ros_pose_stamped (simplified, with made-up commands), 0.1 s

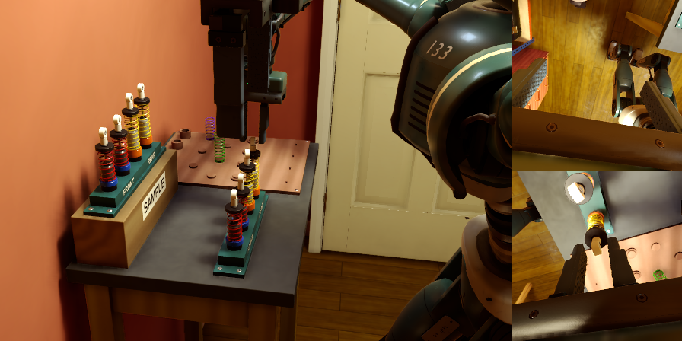R 407 -135 149, 1 0 -100, 100 -5 1, 26. L 316 366 388, 0 0 -100, 0 -100 0, 110. Base. Camera 218 835 547, 17 -89 -43, -98 -19 1
right_pose: {position: {x: 0.4071, y: -0.1354, z: 0.1487}, orientation: {x: 0.723, y: 0.691, z: 0.003, w: 0.005}}
right_gripper: {position: 0.0258}
left_pose: {position: {x: 0.3164, y: 0.3655, z: 0.3882}, orientation: {x: -1.000, y: -0.001, z: 0.000, w: 0.000}}
left_gripper: {position: 0.1100}
base: {forward: 0.0000, left: 0.0000, turn_left: 0.000}

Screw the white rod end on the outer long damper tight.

right_pose: {position: {x: 0.4007, y: -0.1354, z: 0.1757}, orientation: {x: 0.723, y: 0.691, z: 0.003, w: 0.005}}
left_pose: {position: {x: 0.3162, y: 0.3656, z: 0.3882}, orientation: {x: -1.000, y: -0.001, z: 0.000, w: 0.000}}
base: {forward: -0.0001, left: 0.0000, turn_left: 0.000}
